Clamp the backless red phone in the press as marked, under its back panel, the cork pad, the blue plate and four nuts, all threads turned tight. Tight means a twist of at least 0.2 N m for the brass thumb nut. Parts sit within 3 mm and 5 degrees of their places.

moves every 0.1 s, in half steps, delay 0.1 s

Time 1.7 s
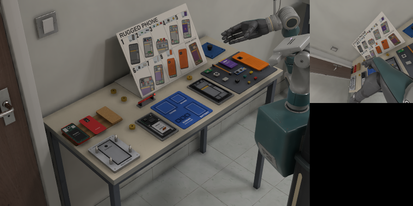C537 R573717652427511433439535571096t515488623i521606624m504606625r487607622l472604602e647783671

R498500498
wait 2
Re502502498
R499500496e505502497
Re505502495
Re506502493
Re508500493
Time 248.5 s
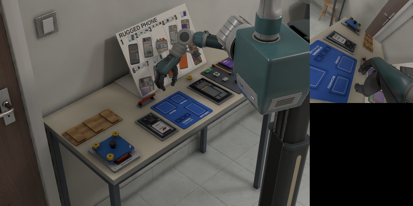C537 R507782666500600500416499447034t515522624i523572625m506572625r490541566l479539559e601734649

R564510588502488498500e494494509
R561510583502490498500e484504507
R557510574500490498500e482498515
R547508564500490498500
R538504551
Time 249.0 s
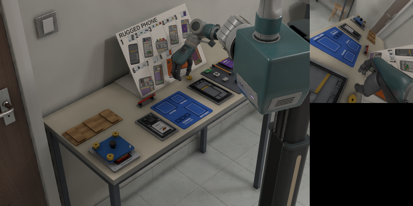C537 R524785688500600500421499438034t515522624i523572625m506572625r490541566l479539559e601733651

R529504537502496498500
R518502522
R508500512500498498500
R505500505500498500500
hold
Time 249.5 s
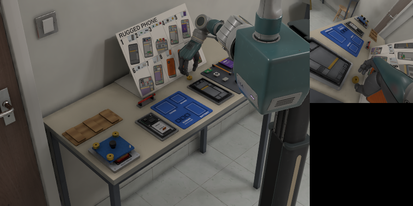C537 R531786698500600500424500435034t515522624i523572625m506572625r490541566l479539559e599730654

R500500498
hold
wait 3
R495500497
hold
hold
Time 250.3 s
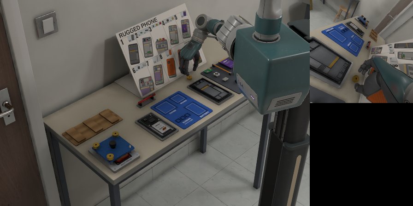C537 R532786699500600500424500435034t515522624i523572625m506572625r490541566l479539559e599730654

R499498496
hold
hold
R498508498
R497520495500500498500
R497528495
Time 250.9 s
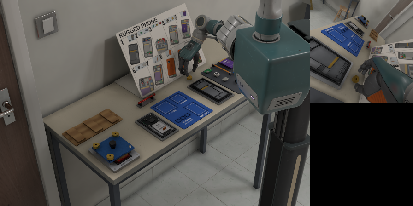C537 R531788698500600500424500435034t515522624i523572625m506572625r490541566l479539559e598731654

R497530495
R499524496
R499514496
R498506498
R498502498
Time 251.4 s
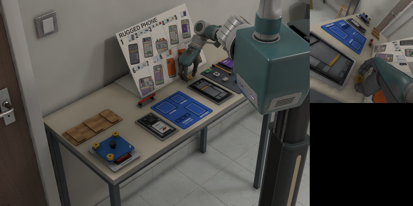C537 R531794698500600500424500435034t515522624i523572625m506572625r490541566l479539559e597733654

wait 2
Rt500504500i500496500m500496500
Rt500505500i500495500m500495500
Rt500505500m500495500
Rt500504500i500495500m500495500
Rt500504500i500495500m500495500
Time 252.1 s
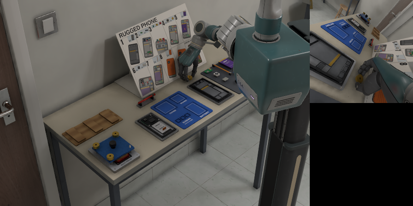C537 R531794698500600500424500435025t515527624i523567625m506567625r490541566l479539559e596733653

Rt500504500i500495500m500495500
Rt500499500i500495500m500499500
Rt500503499i500499499m500498499
Rt501508498i500498499m500497498r500500498l500500499
Rt501512497i500498499m500496498r500500497l500500497
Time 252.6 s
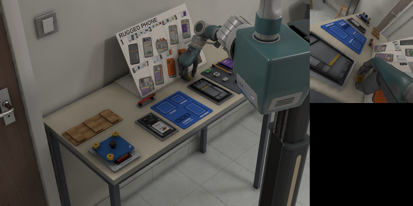C537 R531794698500600500424500435020t515527625i524562625m506563625r490541566l479539559e596733654

Rt501509498l501500497
R498490498i499496499r500500497
R499478496500498500500r500500497l501501498
R497460493t500508498i499495499m500495499l500500498
R492450482500494500500r500500497l500500498
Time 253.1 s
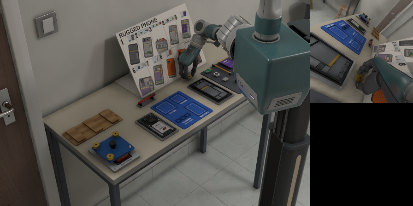C537 R531792698500600500424500434019t515529624i524563625m506563625r490540562l479540556e597732654

R476452454500484500500t501509498l500500498
R463462426500474500500m500495498r500501497l500501498
R454476410498470500500t501511497i499495498l500501498
R453488406498468500500m500494497r500501498l500501498
R451492405498466500500r500501498
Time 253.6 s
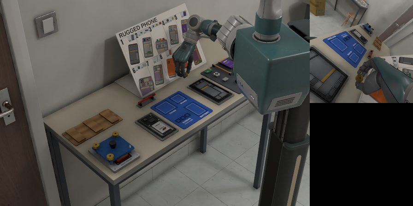C537 R523781682501600500439500421018t515529624i524562625m506563626r490541558l479541552e598731654

R453492406500466500500l500501499
R453492406500468502500r499501499
R453492406498468502500
R453492406498466500500
R453492406498466500500e450500522
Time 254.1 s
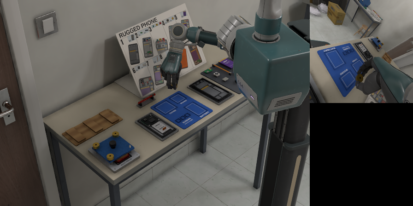C537 R512779659500600500463500407018t515529624i524563625m506563625r490542556l478542551e593733655

R453492406498468500500
R454492404498468500500
R454492404500466502500
R453492406500466502500
R453492406498468500500
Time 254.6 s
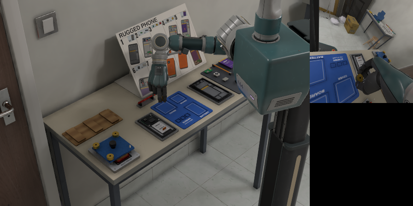C537 R499778634501600500494500400018t515529624i524563625m506563625r490542556l478542551e578734660

R453490406498468500500
R453490406498468502500
R455492406498466502500
R456492404498466502500
R454492404498468502500
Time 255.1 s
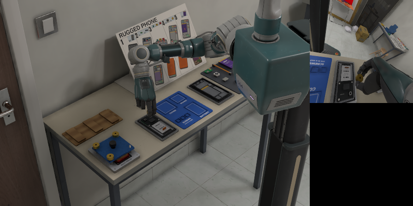C537 R487775610501600500525500403018t515529624i524563625m506563625r490542556l478542551e552733661

R454492404498468500500e400524445
R457494406498468500500e407532430
R462498414498470502500
R466502425500474502500
R473502439500478502500
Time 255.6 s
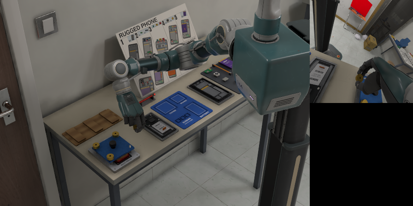C537 R475774586501600500552500415018t515529624i524563625m506563625r490542556l478542551e526739647

R480502452500484500500e455500461
R489502469500490500500e469490483
R494500482498494502500e483488494
R498500491
R501500494500498500500
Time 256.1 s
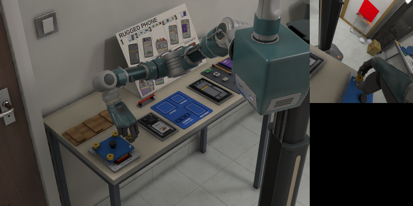C537 R469775574500600500563500423018t515529624i524563625m506563625r490542556l478542551e515739638

hold
R501498496
hold
hold
hold
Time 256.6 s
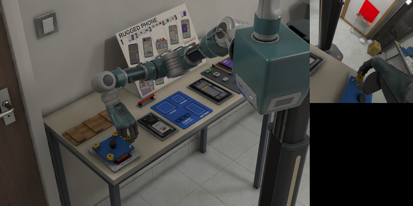C537 R469775574501600500564500423018t515529624i524563625m506563625r490542556l478542551e515739637

hold
R504498501
R506498501
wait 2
R504502499
R506512501
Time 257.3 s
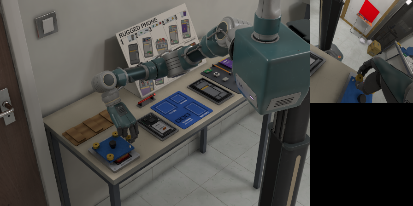C537 R470775574501600500564500423018t515529624i524563625m506563625r490542556l478542551e515739637

R507524504500502502500
R507526504
R504520501
R502514498
R502510498
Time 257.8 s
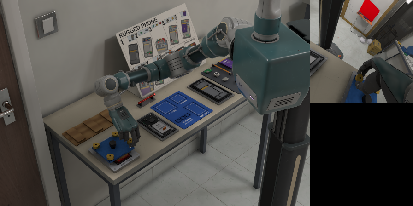C537 R470781575500600500563500422018t515529624i524563625m506563625r490542556l478542551e517740638

R502508498
R502506498
R502504498
hold
R502504500
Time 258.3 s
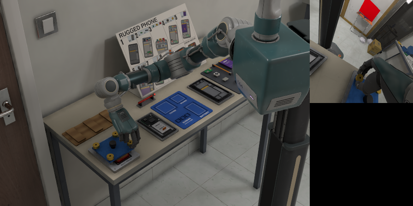C537 R470782575500600500563500422018t515529624i524563625m506563625r490542556l478542551e518740638

Rt500511497m500496499r500501499
hold
hold
R502498498
R502496498
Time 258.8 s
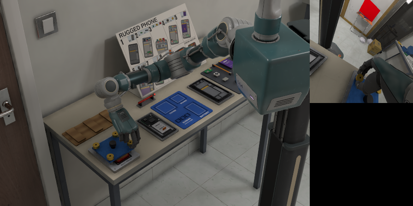C537 R470782575500600500563500422018t515530624i524563625m506563625r490543556l478542551e518740638

R502496498
R503496497
hold
R502500498m499494498
R502504498
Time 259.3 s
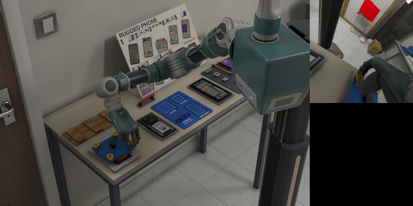C537 R470782574500600500563500422018t515530624i524563625m507564626r490543556l478542551e518740638

R502506498
hold
R502506498
hold
hold
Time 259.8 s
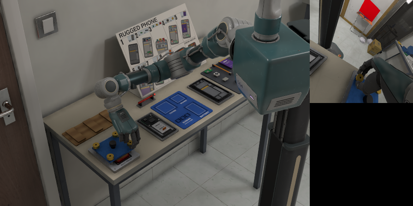C537 R470783574500600500563500422018t515530624i524563625m506563625r490543556l478542551e518741637

hold
R502500498
R502494498
hold
R502496500
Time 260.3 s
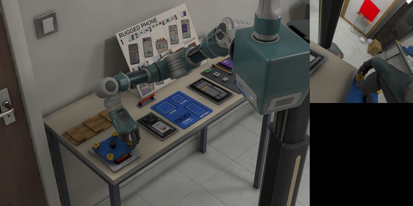C537 R470782574500600500563500422018t515530624i524563625m506563626r490543556l478542551e518740638

R502498500
hold
R502504498
R502506498
hold
R504502499
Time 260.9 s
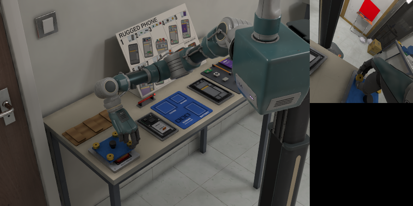C537 R470783575500600500563500422018t515530624i524563625m506563626r490543556l478542551e518741638

R504502499
hold
hold
R504500499500510500500
R504502499500524500500
R502502498500552500500
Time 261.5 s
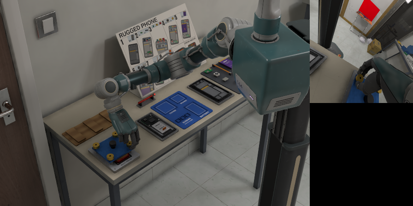C537 R470783575500600500561500421018t514529624i523562625m505563625r490543556l478542551e518741638

R502502498502578500500
R502502500502594502500
R502502500500596502500t503511497
R502500500500596502500e577520521
R502500500502596502500
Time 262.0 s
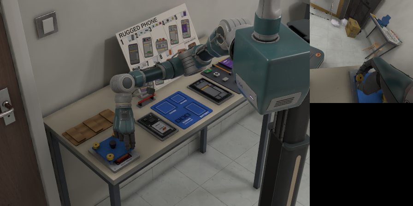C537 R470783574500600500490500401018t514530624i524562625m506563626r490543556l478542551e537744647

R502500500502596502500e575538486
R502500502500596502500
R502500502500598502500
R502498502502592500500
R502496502502558500500
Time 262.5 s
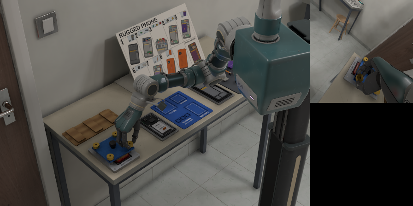C537 R470784574500600499422499437018t515530624i524563625m506563626r490543556l478542551e552754640

R502492502502522500500
R502490502
Rt500509498i499492498m500493497
hold
R502492500
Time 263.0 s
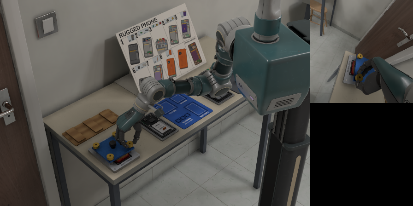C537 R470783575500600500409500459018t516531624i525564626m506564626r490543556l478542551e555758633

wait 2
R502496500500496502500t500504499i499496499m500496499
R502498500500490502500t500500499i500499500m500499500
R502498500500482500500t500499500i500501500m500501500
R502498500500470500500t500498500i500502500m500502500
R502500498500438500500t500498500i500502499m500502499e463460555
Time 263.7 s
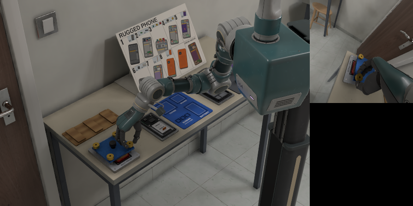C537 R470783575500600500413500451021t516529624i525566626m506565626r490543556l478542551e555757635

R503500497500406500500t500497500i500502499m500503499
R503500497500392500500t499495500i499504499m500506499r500499504l501498502e421434558
R500498498498390500500l501497503
R500498498498388498500i499502500m501503500r500498507l501498506e416464500
R502498498498388498500m501500500
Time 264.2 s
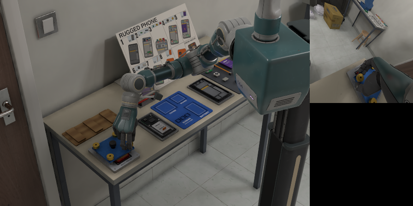C537 R470783575500600501481501402031t516524624i524571625m506571625r490542559l479539553e538744648

R503496497498388500500r500500504l500500503
R502496498498396500500m500499500r500500502l500500502
R502496498498428498500r500500502l500500502
R502498498498464498500
R502498498500488500500
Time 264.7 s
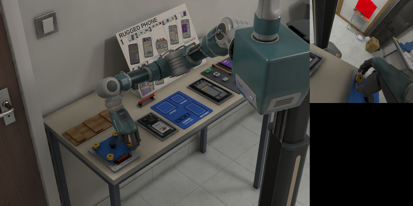C537 R470783575500600499560500420032t515524624i524571625m506571625r490541565l479539559e519739640

R502498498500496500500r500499501
hold
R502500498
hold
hold
R508500490
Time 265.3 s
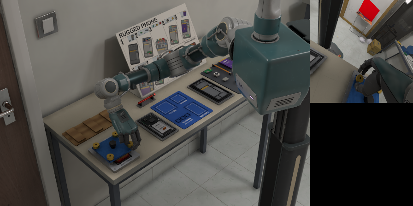C537 R470783575500600499562499422032t515524624i524571625m506571625r490540566l479539559e517739639

R516502481
R521502486
R526500495
R526500495t500507500
R525500489500500500500t501509499
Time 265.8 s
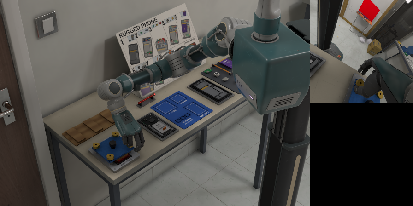C537 R474783573500600500562500422039t515516625i524571625m506571625r490540566l479539559e519740639

R519500480t500511499
R512498474t499513499
R502498472t497513499
R492498474t494510498
R484500480t492506499
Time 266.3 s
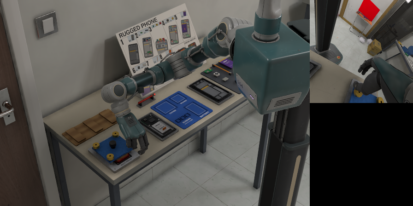C537 R477784568500600500562500422028t521528624i524571625m506571625r490540566l479539559e520741638

R480500489t492500499
R479500502t496497500
R481498510t498495500
R488498516t499492501
R493500521t501490502
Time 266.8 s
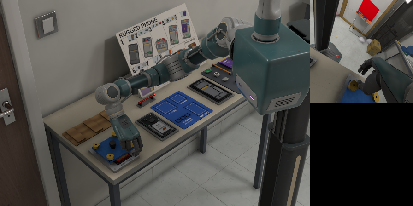C537 R472784567500600499563499422022t511533622i524571625m506571625r490540566l479539559e516741635

R503502525t503488503
R511502525t506489503
R520500519t510492502
R529500508t512497501
R529500498t510502500
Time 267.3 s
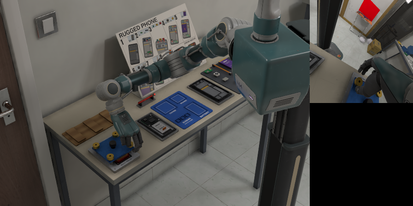C537 R472784573500600500563500422039t512516625i524571625m506571625r490540566l479539559e518740639

R525498489t506505499
R516498481t502506499
R509500477t500506499
R501500476t497506500
R493498476
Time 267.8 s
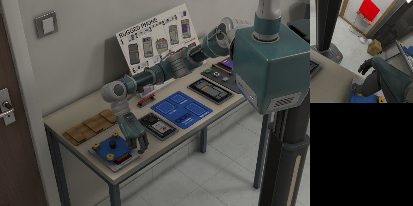C537 R477784569500600500562500422034t523521624i524571625m506571625r490540566l479539559e519741639

R484498482t493505500
R478500489
R476500499t490497500
R477502509t489493501
R484502519t490490501
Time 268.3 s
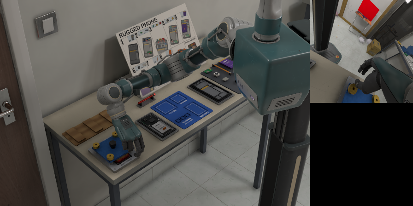C537 R472784566500600499562499422022t516534622i524571625m506571625r490540566l479539559e516741635

R490502526t493487502
R500502529t498485502
R511500525t503487502
R521498517t506491501
R525500510t509497501
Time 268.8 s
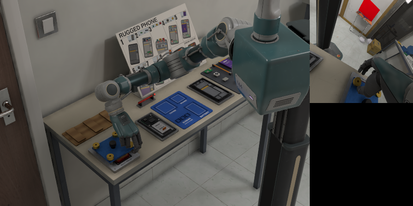C537 R472784572500600499562500422038t506517624i524571625m506571625r490540566l479539559e517740638

R525500499t508502500
R523500491t507506500
R518498482t505509500
R512498476t502511499
R502498474t500512499
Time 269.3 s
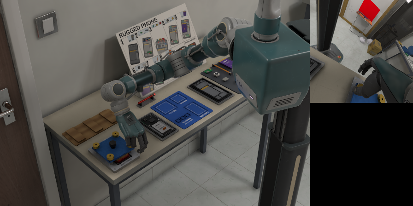C537 R477784571500600500562500422041t519514625i524571625m506571625r490540566l479539559e520740640

R494498474t496512499
R484500480t494510499
R479500485t492508499
R474500498t490502500
R477500509t490497500
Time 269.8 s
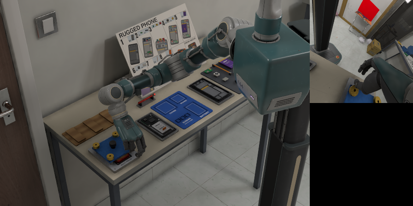C537 R474784566500600500562499422023t521532623i524571625m506571625r490540566l479539559e517742636

R484500519t490492501
R490500525t493489502
R498500526t497486502
R509502525t502485503
R518502520t505487502
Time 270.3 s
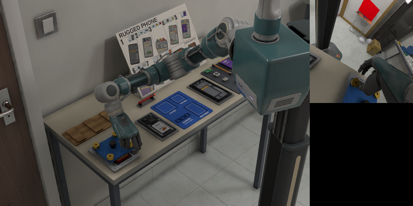C537 R471784571500600499563500422031t503525623i524571625m506571625r490540566l479539559e517740637

R526500514t509492502
R528500502t512499501
R526500492t513504501e512510501
R518500482t511508500
R512498476t506511499
